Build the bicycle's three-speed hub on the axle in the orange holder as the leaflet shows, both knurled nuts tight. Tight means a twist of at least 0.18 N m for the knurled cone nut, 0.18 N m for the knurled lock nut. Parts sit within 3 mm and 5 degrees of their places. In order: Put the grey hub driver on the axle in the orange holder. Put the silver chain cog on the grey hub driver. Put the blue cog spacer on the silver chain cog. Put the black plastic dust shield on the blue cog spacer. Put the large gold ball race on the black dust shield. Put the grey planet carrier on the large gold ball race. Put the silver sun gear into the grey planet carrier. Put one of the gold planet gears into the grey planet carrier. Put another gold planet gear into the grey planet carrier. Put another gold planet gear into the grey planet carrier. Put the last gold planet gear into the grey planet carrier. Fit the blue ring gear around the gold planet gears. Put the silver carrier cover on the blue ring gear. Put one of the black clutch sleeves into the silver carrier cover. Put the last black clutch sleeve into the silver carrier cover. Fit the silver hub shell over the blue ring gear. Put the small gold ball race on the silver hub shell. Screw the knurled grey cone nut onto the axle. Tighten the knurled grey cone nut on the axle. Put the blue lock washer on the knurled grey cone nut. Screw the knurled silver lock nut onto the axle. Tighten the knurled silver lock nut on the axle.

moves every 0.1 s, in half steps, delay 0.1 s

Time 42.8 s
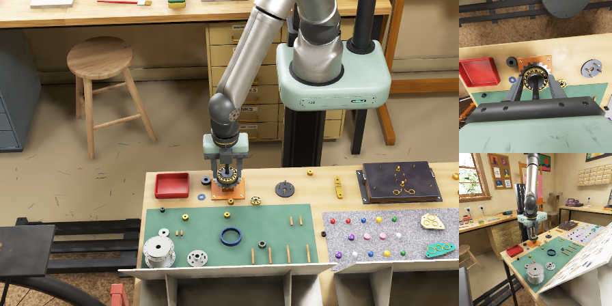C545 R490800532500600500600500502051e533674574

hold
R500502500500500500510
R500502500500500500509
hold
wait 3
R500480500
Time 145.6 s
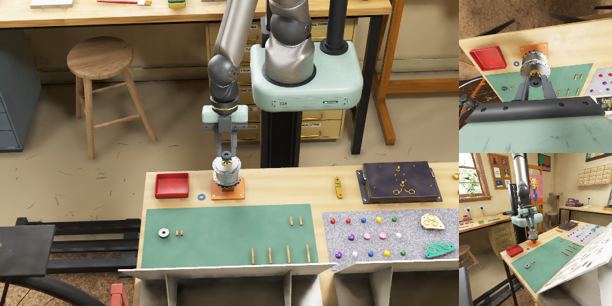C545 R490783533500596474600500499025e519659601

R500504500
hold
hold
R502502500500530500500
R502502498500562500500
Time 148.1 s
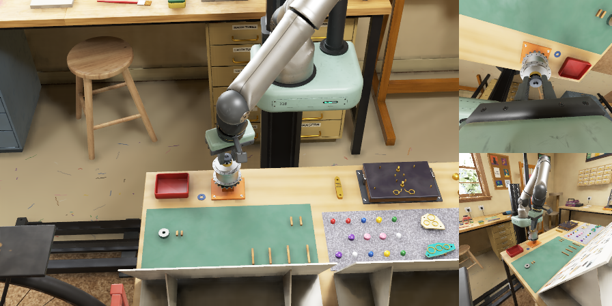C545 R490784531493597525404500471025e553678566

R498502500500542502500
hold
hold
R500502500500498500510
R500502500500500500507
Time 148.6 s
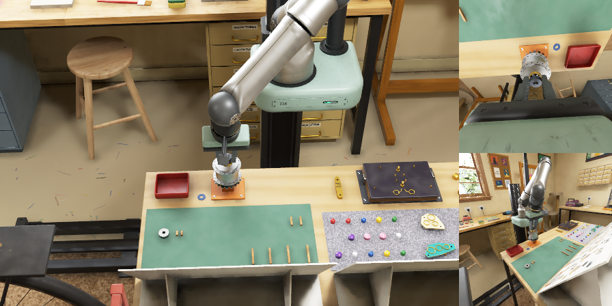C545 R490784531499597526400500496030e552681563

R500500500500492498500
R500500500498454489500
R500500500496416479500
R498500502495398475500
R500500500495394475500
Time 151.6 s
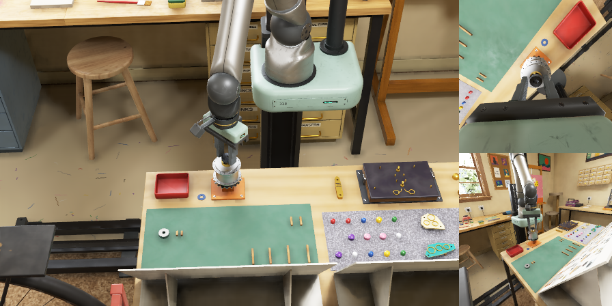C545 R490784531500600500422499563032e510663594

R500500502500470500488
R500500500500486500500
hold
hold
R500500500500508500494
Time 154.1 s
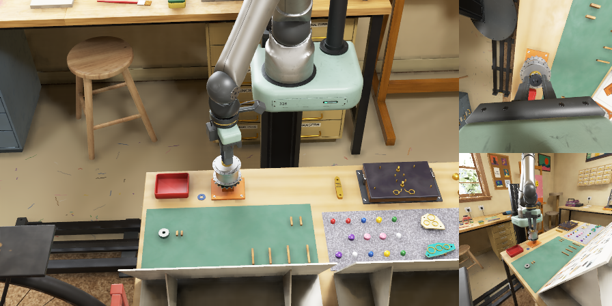C545 R490784532500600499520499402025e530664584

R500500500500614500500
R500500500500614500500
R500500500500616500500
R500500500500616500500
R500500500500614500500
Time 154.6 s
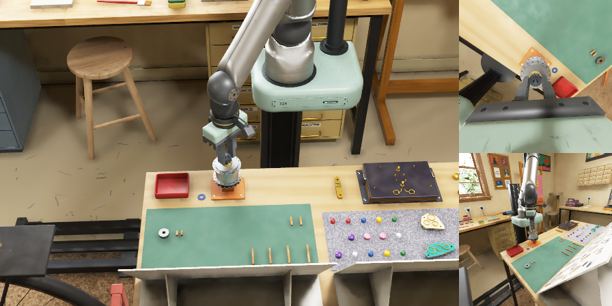C545 R490784532500600500421500438025e538666580

R500500500500606500500e539520475
R500500500500566500500
hold
hold
hold
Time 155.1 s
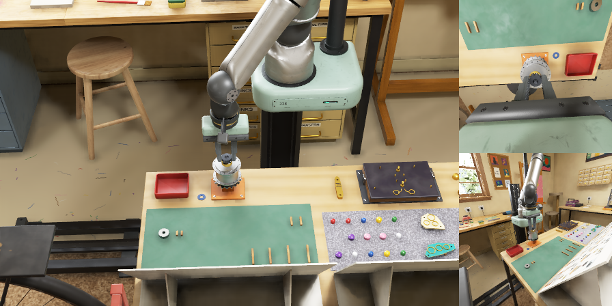C545 R490784532500600500400500496025e546669576

R500500500500500500510
R500500500500500500507
hold
hold
R500500500500476500500
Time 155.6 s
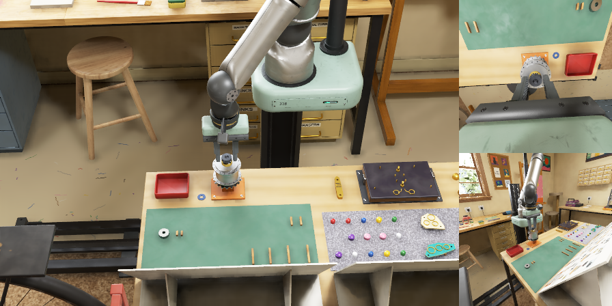C545 R490784532500600500400500496032e546669576

R500500500500430500500
R500500502500400500500
R500500500500394500500
R500500500500392500500
R500498500500392500500
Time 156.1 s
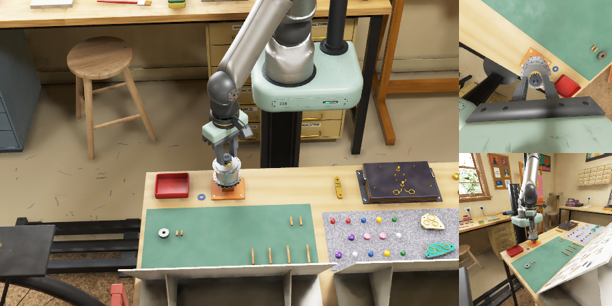C545 R490784532500600500431499428032e539666579

R500498500500392500500
R500500500500392500500
R500500500500392500500
R500500500500392500500
R500500500502392500500
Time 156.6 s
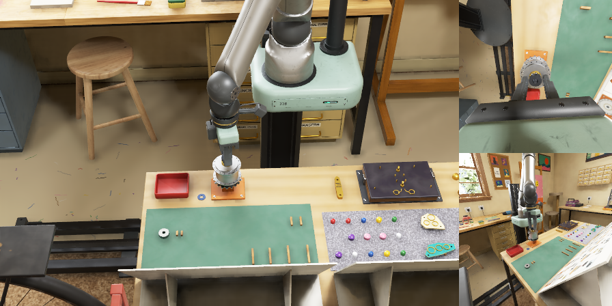C545 R490784532500600499528499404032e531664584

R500500500502392500500
R500500500500392500500
R500500500500392500500
R500500500500392500500
R500500500500392500500
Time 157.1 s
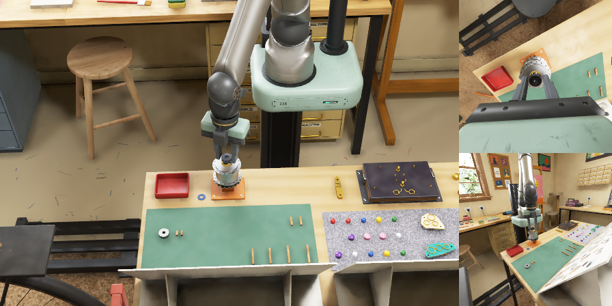C545 R490784532500600500597500476032e525663587

R500500500500392500500
R500500500500392500500
R500500500500392500500
R500500500500392500500
R500500500500392500500
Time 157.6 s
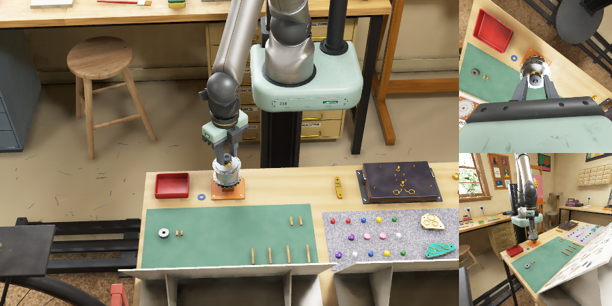C545 R490784532500600500569500572032e519663590

R500500500500392500500
R500500500500394500500
R500500500500394500500
R500500500500392500500
R500500500500392500500
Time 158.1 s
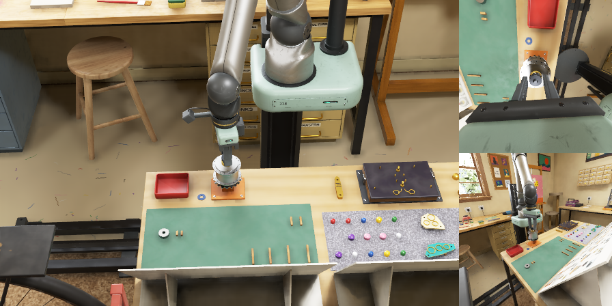C545 R490784532500600500473500596032e514663592

R498500500500404500500
R500500500500422500500
R500500500500444500500
R500500500500462500500
R500500500500478500488
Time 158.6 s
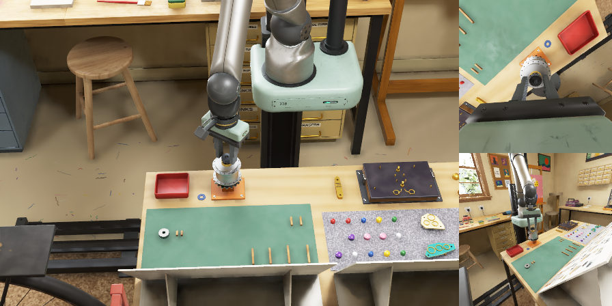C545 R490784532500600500415500552032e509663594

R500500500500490500500
hold
hold
R500500500500528500494
R500500500500574500500
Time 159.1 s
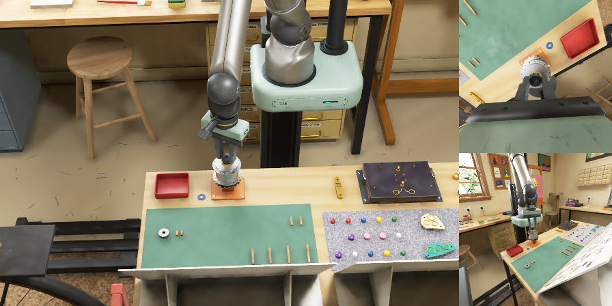C545 R490784532500600500412500548025e509663595

R500500500500604500500
R500500500500614500500
R500500500500616500500
R500500500500616500500
R500500500500614500500
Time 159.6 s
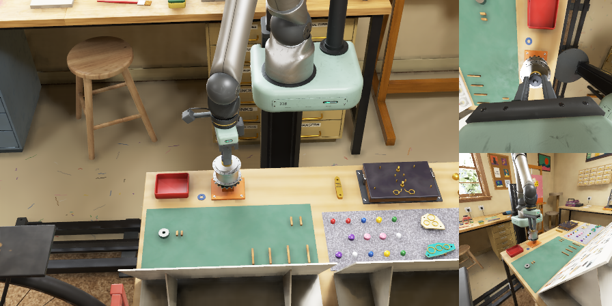C545 R490784532500600500494500600025e514663592

R500500500500614500500
R500500500500616500500
R500500500500614500500
R500500500500614500500
R500500500500616500500
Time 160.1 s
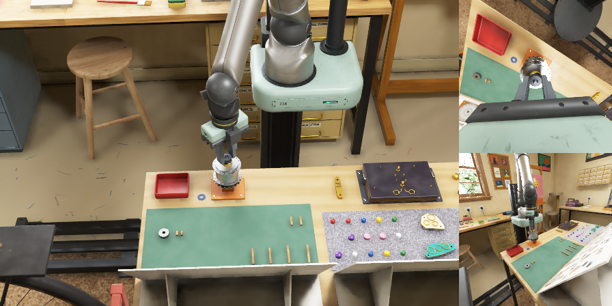C545 R490784532500600500587500550025e519663590

R500500498500616500500
R500500498500614500500
R500500500500614500500
R500500500500614500500
R500500500500614500500
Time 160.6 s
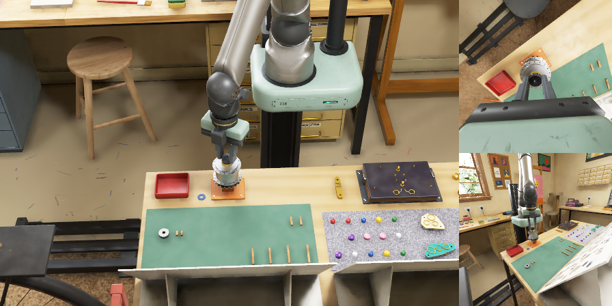C545 R490784532500600500583500445025e525663587

R500500500500614500500
R500500500500614500500
R500500500500616500500
R500500500500616500500
R500500500500614500500
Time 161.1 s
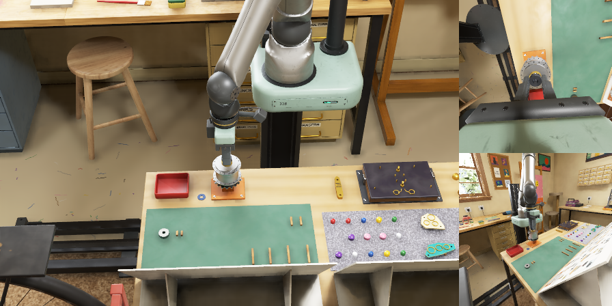C545 R490785532500600500488500401025e531664584

R500500500500614500500e535512478
R500502500500614500500
R500502500502616500500
R500502500502616500500
R500500500500588500500
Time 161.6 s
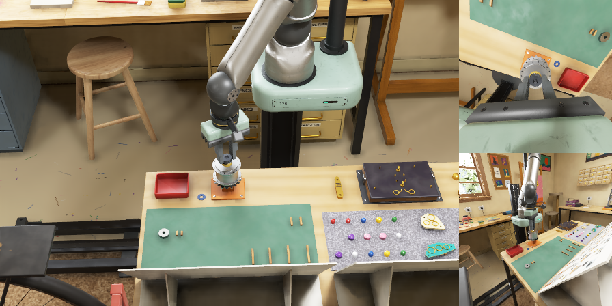C545 R490785532500600500406500467025e540667578

R500500500500540500500
hold
hold
R500500500500500500510
R500500500500500500507
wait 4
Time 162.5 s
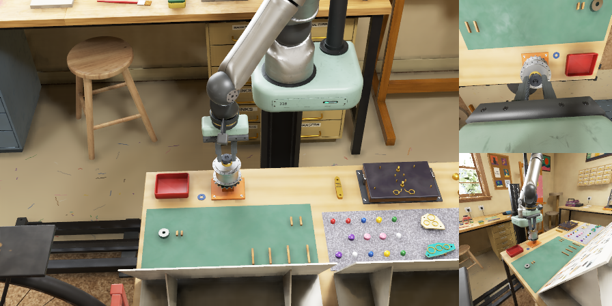C545 R490785532500600500400500495025e544669576

R500500500500492500500
R500500500500454500500
R500500500500412500500
R500500502500396500500
R500500502500392500500
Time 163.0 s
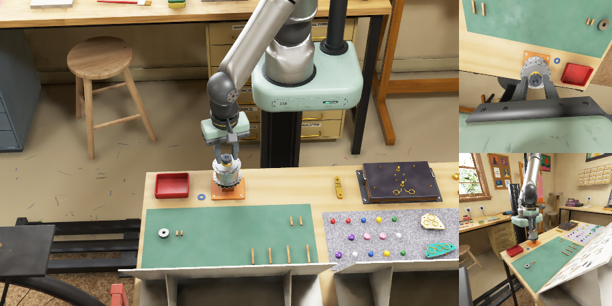C545 R490785532500600500408500461032e541667578

R500500500500392500500
R500500500500392500500
R500500500500392500500
R500500500500392500500
R500500500500392498500
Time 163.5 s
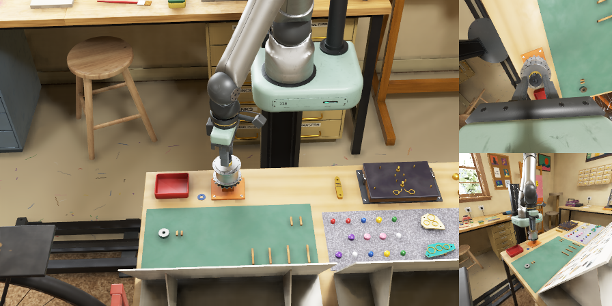C545 R490785532499600500477500403032e533664583

R500500500500392498500
R498500500500392500500
R500498500500392500500
R500500500500392500500
R500500500500392500500
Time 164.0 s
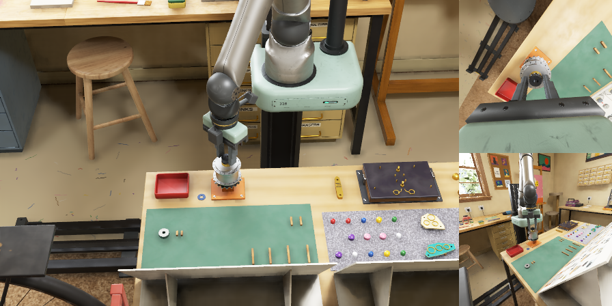C545 R490785532500600500573500431032e526663586

R500500500500392500500
R500500500500392500500
R500500500500392500500
R500500500500392500500
R500500500500394500500
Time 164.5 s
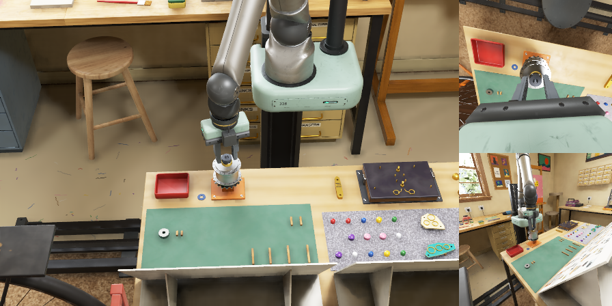C545 R490785532500600500592500538032e520663589

R500500500500392500500
R500500500500392500500
R500500500500392500500
R500500500500392500500
R500500500500392500500
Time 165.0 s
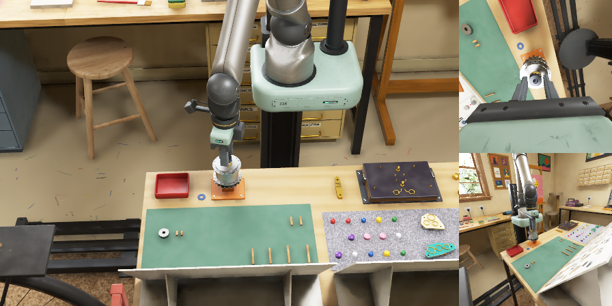C545 R490785532500600500524500597032e515663592

R500500500500392500500
R500500500500396500500
R500500500500414498500
R500500500500434498500
R500500500500452500500
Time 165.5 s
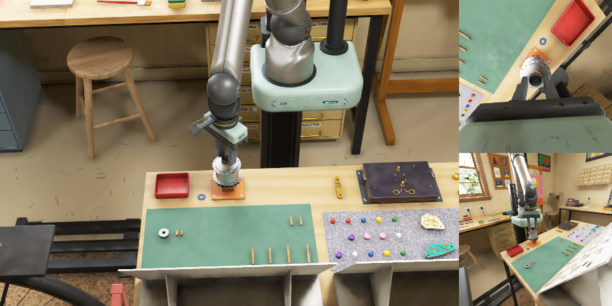C545 R490785532500600500431500572032e509663594

R500500500500468500488
R500500500500486500500
hold
hold
R500500500500508500494
